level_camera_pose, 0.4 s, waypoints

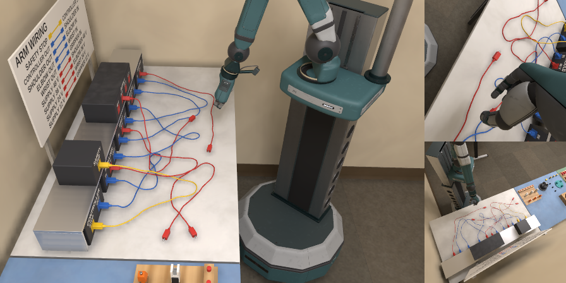R 49 872 1228, -8 81 58, -42 50 -75, 18, tips 15 24 124, 15 70 125, 7 44 74. Base. Camera 1814, 1 66 75, 100 -1 0
R512718557492581558458550425018t500500500i500500500m500500500 B500500500

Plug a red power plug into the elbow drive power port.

R512723559516588545427541446017t500499500i499501500
